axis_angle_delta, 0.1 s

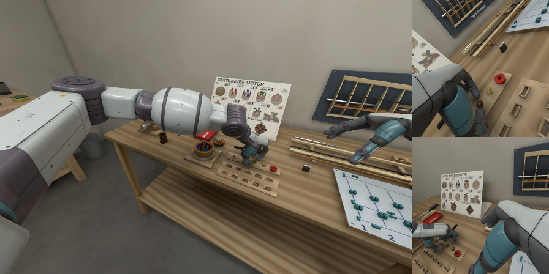R 773 -146 177, -18 65 -74, 97 26 -1, 119, tips 21 -14 152, 30 130 154, 6 130 155. L 774 91 3, 2 -1 -100, -87 49 -3, 13, tips 24 -35 133, 26 -82 135, 9 -54 93. Base. Head 29 32. Camera 254 43 436, 74 40 -54, 48 -88 0

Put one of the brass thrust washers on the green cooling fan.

right position: 0.0 0.0 0.0; thumb: 0.0 0.0 0.0; index: 0.0 0.0 0.0; middle: 0.0 0.0 0.0
left position: 0.0 0.0 0.0; rotation: 0.28 -0.94 -0.20 0.1; gripper: 1.1; thumb: 0.0 -0.3 0.0; index: 0.0 0.3 0.0; middle: 0.0 0.0 0.0
base: 0.0 0.0 0.0
head: -0.1 0.0
